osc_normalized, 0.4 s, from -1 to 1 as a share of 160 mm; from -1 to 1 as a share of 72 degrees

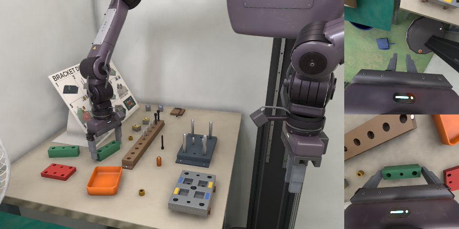R 291 -479 26, 0 0 -100, 99 10 0, 110. L 299 138 163, 1 0 -100, -86 -50 0, 24. Camera 842 251 531, -72 -57 -39, -62 79 -1

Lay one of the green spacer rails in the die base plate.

[0.000, 0.000, -0.024, 0.004, 0.004, 0.001, -0.64, 0.000, 0.000, 0.000, 0.000, 0.000, 0.000, 0.56]
